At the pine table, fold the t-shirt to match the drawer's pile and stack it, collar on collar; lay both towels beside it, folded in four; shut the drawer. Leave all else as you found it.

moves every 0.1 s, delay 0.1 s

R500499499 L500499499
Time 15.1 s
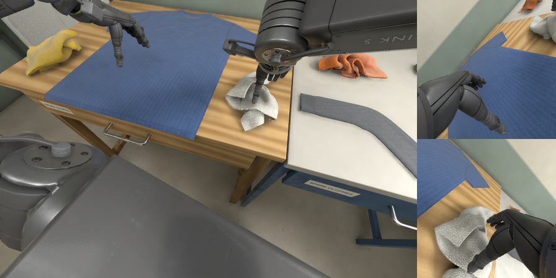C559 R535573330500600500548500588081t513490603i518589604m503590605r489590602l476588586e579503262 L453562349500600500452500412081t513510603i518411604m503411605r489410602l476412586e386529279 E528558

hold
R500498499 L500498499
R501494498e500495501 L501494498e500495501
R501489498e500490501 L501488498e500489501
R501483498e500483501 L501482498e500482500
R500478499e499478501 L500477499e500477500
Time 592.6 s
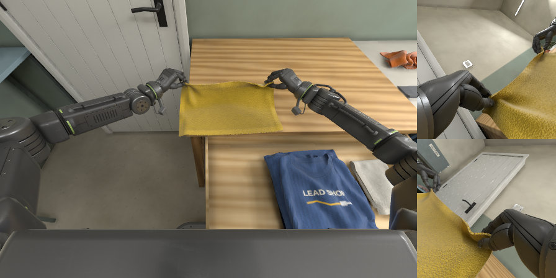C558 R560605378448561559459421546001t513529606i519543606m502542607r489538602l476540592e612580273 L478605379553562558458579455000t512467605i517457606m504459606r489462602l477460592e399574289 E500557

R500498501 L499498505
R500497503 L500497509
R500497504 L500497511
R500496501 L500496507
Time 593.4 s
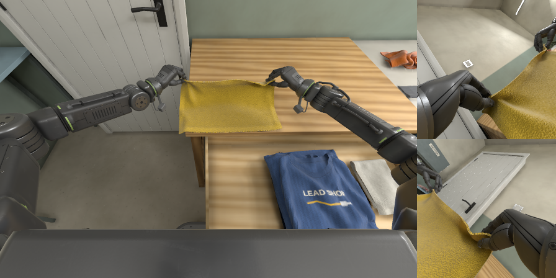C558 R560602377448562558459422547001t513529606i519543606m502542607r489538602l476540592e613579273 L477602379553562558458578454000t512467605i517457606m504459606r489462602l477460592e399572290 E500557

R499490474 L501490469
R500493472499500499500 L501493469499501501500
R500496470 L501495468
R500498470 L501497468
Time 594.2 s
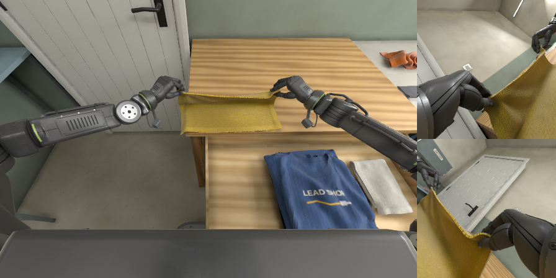C558 R560600359449563558458423547001t513529606i519543606m502542607r489538602l476540592e622576259 L477600360552563558458578454000t512467605i517457606m504459606r489462602l477460592e389569280 E500557

R500516471502500502500e503510477 L500516471502500498500
R500519473502500502500e502510479 L500519472502500498500
R500521474503500502500e500512480 L500520473502501498500
R500520475 L499520476502501498500
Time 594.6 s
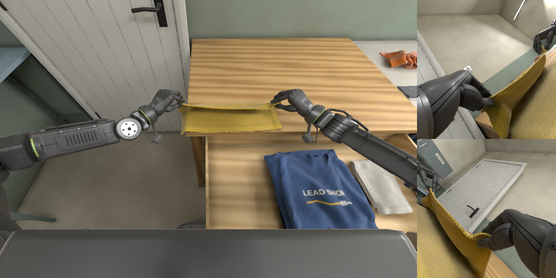C558 R560606350447561560460421545001t513529606i519543606m502542607r489538602l476540592e623579250 L477606351553560559459580455000t512467605i517457606m504459606r489462602l477460592e386572276 E500557

R500519479502500502500 L500519479502501498500
R499519483 L500519483
R499519485501500501500 L500519486501500499500
R499516488501500501500 L500516489501500499500
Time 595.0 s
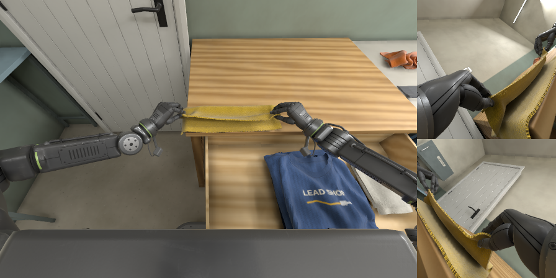C558 R560611344446559561461419544001t513529606i519543606m502542607r489538602l476540592e623582245 L477611345555558560461581457000t512467605i517457606m504459606r489462602l477460592e386576273 E500557

R500510492 L500510492
hold
hold
hold
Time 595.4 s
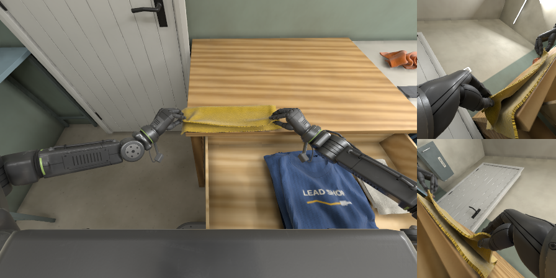C558 R560615341446558561462418543001t513529606i519544606m502542607r489538602l476540592e622584243 L477616342555557561461582458000t512467605i517457606m504459606r489462602l477460592e386578272 E500557

hold
R501502498 L500502496
R503504497 L500505493
R505506496 L500507490
R505506497 L500508489
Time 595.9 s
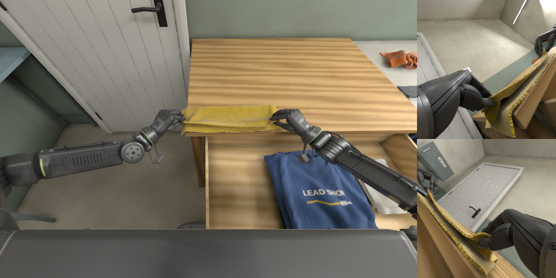C558 R561617341446558561462418543001t513529606i519544606m502542607r489538602l476540592e622585242 L478617341555557561461582458000t512467605i517457606m504459606r489462602l477460592e386578271 E500557

R505507497 L500508489
R505506497 L500508490
R504505497 L500505493
hold
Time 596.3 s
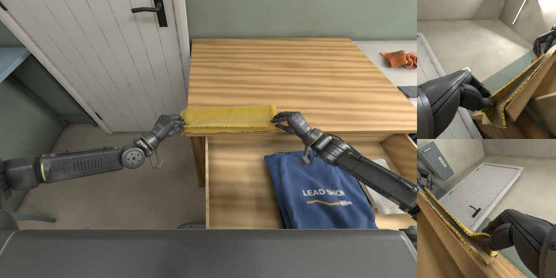C558 R563619340446558561462418543001t513529606i519544606m502542607r489538602l476540592e622585242 L478619338555557561461582458000t512467605i517457606m504459606r489462602l477460592e386579270 E500557

hold
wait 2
R499498499 L499499499
R499497499t501514495i498495498m501497497r500503500l500503500 L499498499t501489496i501506498m500501499r500497501l499496500
Rt500503498i499504500m501506499r499511500l499509501 L499497499t501499498i501495500m500494499r500493500l499491501
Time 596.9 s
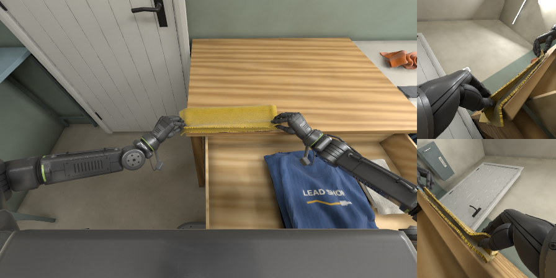C558 R563619340446558561462418543001t513529606i519544606m502542607r489539602l476540592e622585242 L478620337555557561461582458000t512467605i517457606m504459606r489462602l477460592e386580270 E500557

R500497499t500495498i499510499m501511498r500514501l500515500 L500497499t500507499i500493499m500489499r500486500l500487500
R500497499t500494499i500513500m501513500r500515501l500514500 L500497499t500508499i499488500m500489500r500490500l501488500
R501496498t500493499i500511498m500510499r501509500 L499497498t500508500i500490499m500491500r500493500
R505497494t500497500i500506499m500504500r500504499l501504500 L494497494t500504500i500495500m500496500r500495500l500496499
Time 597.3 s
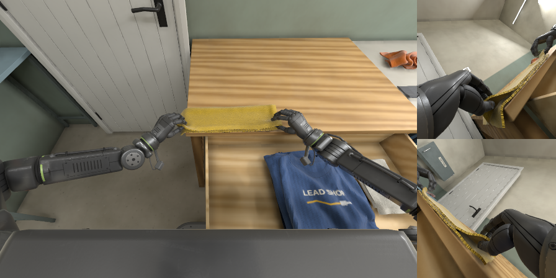C558 R563618340446558561462418543015t512525604i518553606m503554606r489554603l476555592e622584242 L478619337555557561461582458012t513473604i517448605m504448605r489450602l477447592e386579270 E500557

R510497489i500501500 L489498489t500501500m500499500r500497500
R514497485 L485498485i500501500
R515497483 L484498484l500499500
R516495483 L481497486
